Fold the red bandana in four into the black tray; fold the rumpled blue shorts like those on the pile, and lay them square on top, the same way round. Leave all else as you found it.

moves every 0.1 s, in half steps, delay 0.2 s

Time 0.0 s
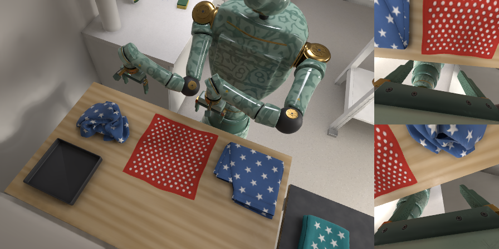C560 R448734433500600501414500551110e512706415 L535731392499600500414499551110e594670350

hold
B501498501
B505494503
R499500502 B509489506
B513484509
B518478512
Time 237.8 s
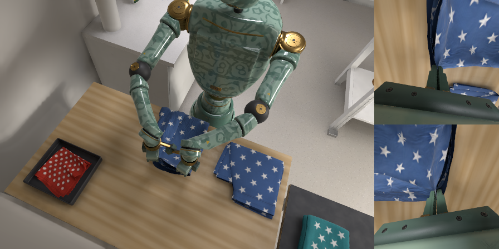C560 R474752342502600494499494400004e457691416 L509751327498600493555507583003e573686366

B522500499
B521500499
B520499499
B519499499
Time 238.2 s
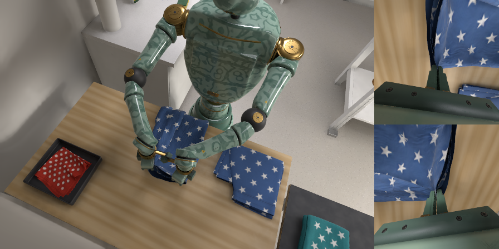C560 R470752335502600494498494400004e453691408 L505751319498600493555507583003e569686357

B518500499
B517500499
B515500499
B514500499
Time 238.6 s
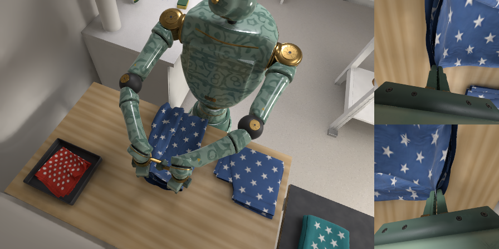C560 R467752327502600493498493400004e450691401 L501751312498600493556507583003e565686349

B512500500
B510500500
B509500500
B508500499
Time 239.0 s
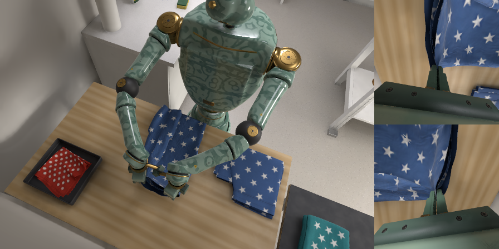C560 R464752322502600494498494400004e448691396 L499751306498600493556507583003e563686344

B506500499
B504500500
hold
hold
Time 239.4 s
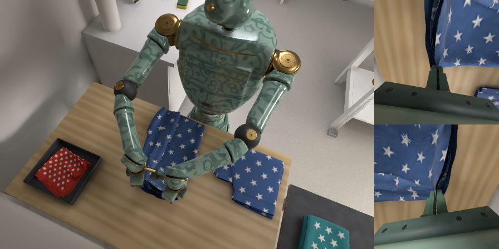C560 R463752319502600494498494400004e447691394 L497751304498600493556507583003e562686342

hold
hold
hold
R500506497497504500500 L500508497499498502500
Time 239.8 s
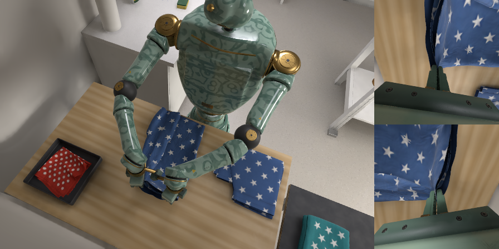C560 R463752319502600493498493400004e447691393 L497751304498600493556507583003e562686342

R498516493496510502500 L498516493498494503500
R496524489493514502500 L496526492495492503500
R493530487492518504500 L496532489493492505500
R493532487490518503500 L496534489492490507500
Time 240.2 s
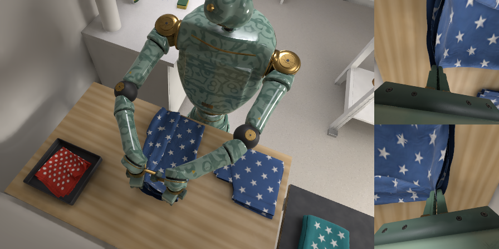C560 R462756318500599490490490401004e448693393 L497756302496599491552510585003e561688343

R496532486489518504500 L496534489492490507500
R494532488489518504500 L496536489492490507500
R494534488489516504500 L495536491491492505500
R496534489490514503500 L495534491491494505500
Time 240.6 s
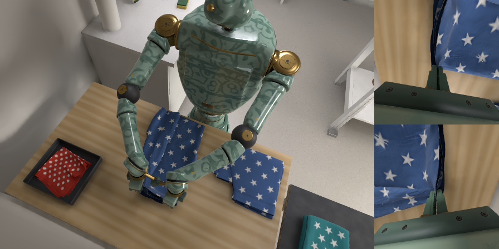C560 R461763315496598483477483404004e450696394 L496764300492599485545517588003e560692345

R496530492490512503500 L497530490491496505500
R497522495492510501500 L498522493492496504500
R498516496494506501510 L498514496496496502511
R498508496 L497508498497498500500
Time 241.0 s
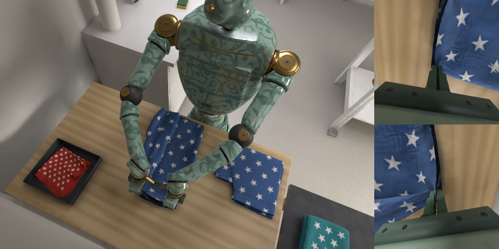C560 R460769313493597478470477407004e452699394 L495769298490597479542523588003e559695347

R498504496499502502520 L498504496497500500516
R498500496 L498502496
R499498494500500500522 L498498496
R499494494 L498494496
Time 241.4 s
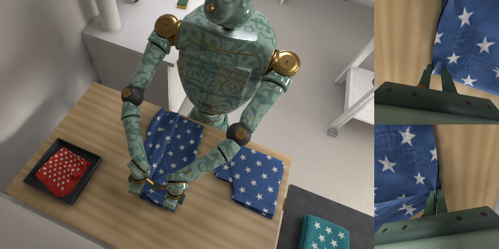C560 R460771312492597478469476408022e453700394 L495771297490597478541525588024e557695349

R498486496 L499486494
R500470500 L500472500
R502456507 L502454504502500501503
R506442518 L506440515
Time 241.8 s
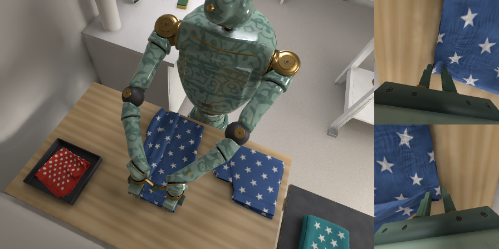C560 R459767311492597478469476408026e452698393 L494768296490597478541525588024e557694348

R512436527 L512436527e556476458
R514440534 L517442536
R516452535500500500500 L517452536501500498500
R510474523 L510472523
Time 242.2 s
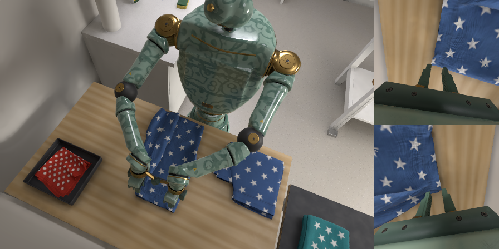C560 R461755316492597477469476408026e444695397 L496755301489597478541525588027e569689339

R504492508
hold
hold
hold
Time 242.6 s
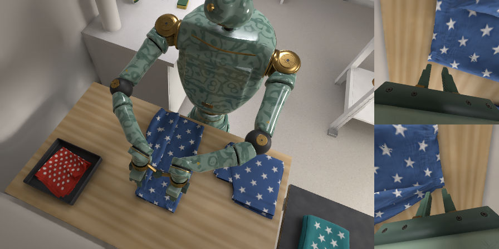C560 R462752319492597477469476408026e441694399 L497751304490597478541524588027e572688338

hold
R508498519501500498506 L508500516500500500503
R516498541503500500517 L514500531501500498508
R524500563504502501500e469498526 L520500549504498498500
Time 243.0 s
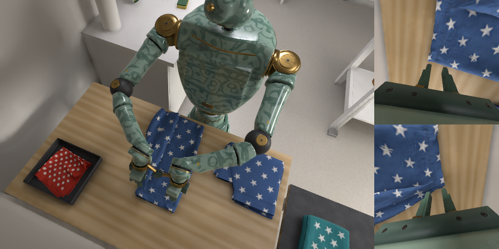C560 R463751320493597478469476408032e441694400 L498751305490597478541524588030e573688338

R530502575506502499510 L524500560507498498506
R534502580507502498500 L527502562505500497500
R535502581507502498511 L526502564505500497506
R535504581507502498500 L528504565507498498500
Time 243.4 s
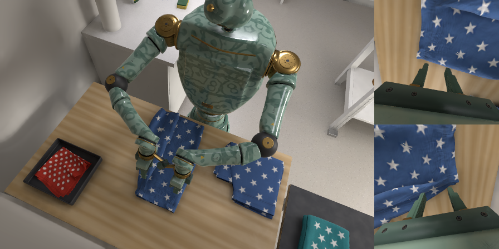C560 R469751335493598480468479408053e434695406 L503752317491598481541521589041e579689335

R535504581508502499511 L528504565508498496506
R535504581510502497500 L526506564508498496500
R535504581510502497510 L524506563508500496505
R535506581510502497500 L524508563508498496500
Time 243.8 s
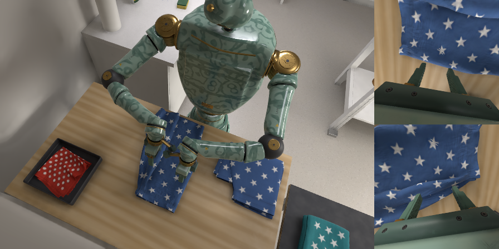C560 R477752352494599485466484407075e430695412 L508753331493599486540516590053e584690334

R538508581510502497509 L524508563508498496505
R538508581511504499500 L524512560508498496500
R538510581511504499505 L523514559509498495503
R539514579512504497500 L521518557512498494500
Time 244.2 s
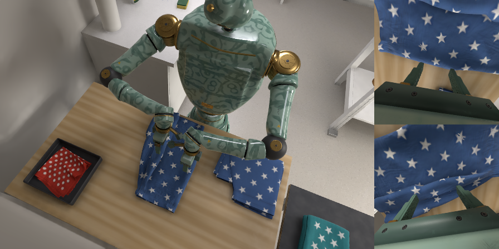C560 R485753369495600492464491407094e428695415 L513755344496600491539510591063e586691334

R543518575512504497500 L519524553512498494500
R546532562511502499500e521532496 L515534542508498496500
R545546546 L509542530507500498500
R536554529503500500500 L504548518
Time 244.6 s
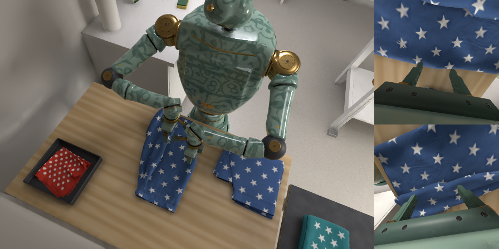C560 R494758385496600500462498408099e430699415 L517760355499600498538502592066e587694336

R524554514 L500550510500500500500
R512546507 L499540504
R505532504 L502528501
R503516502 L502514501
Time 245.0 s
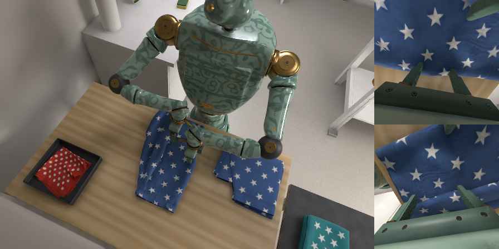C560 R500769389496600501462500408099e435707416 L518771357500600500538500592066e586701339

R500504500 L500504500
hold
hold
hold
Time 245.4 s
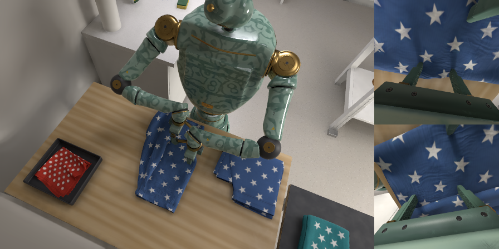C560 R500772389496600501462500408099e436709416 L518772358500600500538500592066e586702339

hold
L501500498
L500500497
R500500500
L500500500
hold
